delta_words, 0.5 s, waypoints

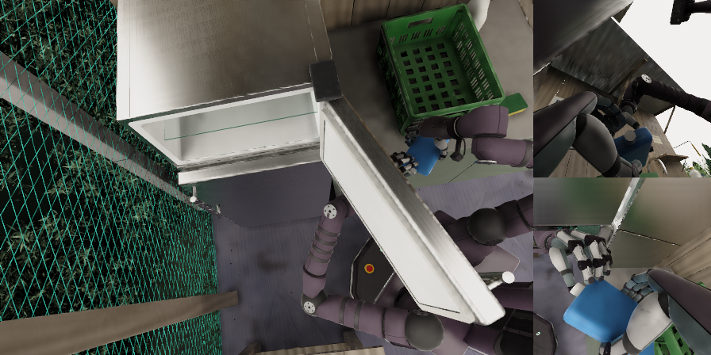R 352 1055 394, 10 99 -12, -80 15 58, 84, tips 17 -6 140, 21 92 140, 4 94 141, -12 95 136, -28 90 121. L 298 1053 331, 91 -2 40, 7 99 -11, 68, tips 15 0 139, 21 -84 140, 3 -83 140, -13 -84 136, -27 -87 121. Camera 2145, -14 95 29, 99 15 0

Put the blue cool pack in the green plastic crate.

R right 48 up 59 away 100 tipaway 3 cw 10 close 15t498542496i500476497m501486498r500494500l500500501 L left 2 near 4 cw 1 open 1t500500500i500500500m500500500r500500500l500501500
